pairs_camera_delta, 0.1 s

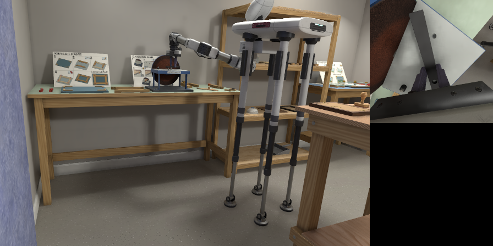R -95 -464 2180, -5 97 25, 92 14 -36, 25. Base. Camera 1111, 5 -97 -25

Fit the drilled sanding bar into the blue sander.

position x=-1 y=+14 z=+4 rotation rx=+0.2 ry=+0.1 rz=-0.3 grip=-25
